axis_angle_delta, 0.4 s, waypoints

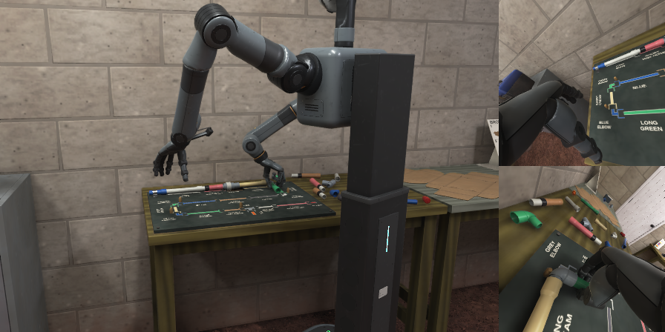R 469 -84 29, -1 0 -100, -52 -85 1, 12, tips 10 32 122, 25 59 124, 6 62 126, -14 43 56. L 382 452 181, 0 0 -100, -99 -13 -1, 96, tips 17 13 122, 29 -106 123, 6 -107 125, -18 -107 121. Base. Camera -881 1126 543, 76 -60 -23, -62 -78 0

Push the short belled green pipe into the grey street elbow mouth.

right position: -1.2 0.5 0.0; rotation: -0.06 -0.14 0.99 4.5; gripper: 0.0; thumb: 0.9 2.8 -1.1; index: -0.1 -1.6 -0.7; middle: 0.0 -1.8 -0.8; ring: 0.0 0.0 0.0
left position: 0.3 -0.1 -0.1; rotation: 0.20 0.98 0.00 0.2
base: 0.1 0.0 0.0
